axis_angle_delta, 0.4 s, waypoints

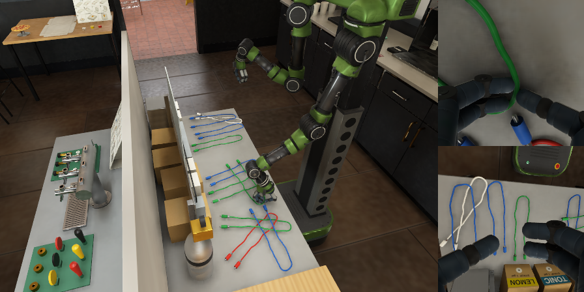R 310 -418 351, 0 18 -98, -19 97 18, 23, tips 0 -21 129, 12 20 130, -12 20 131. L 391 249 0, 1 0 -100, -85 53 -1, 4, tips 0 14 129, 12 -5 132, -12 -9 132. Base. Camera 844 1096 1229, -18 -73 -66, -96 26 -2

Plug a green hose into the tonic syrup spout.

right position: 0.0 0.1 0.0; gripper: 2.3; thumb: 0.0 0.0 0.0; index: 0.0 0.0 0.0; middle: 0.0 0.0 0.0
left position: -0.2 0.0 -0.3; rotation: -0.98 -0.18 -0.10 0.1; gripper: 0.0; thumb: 0.0 -0.9 -0.4; index: 0.0 0.6 -0.4; middle: 0.0 0.8 -0.4
base: 0.0 0.0 0.0
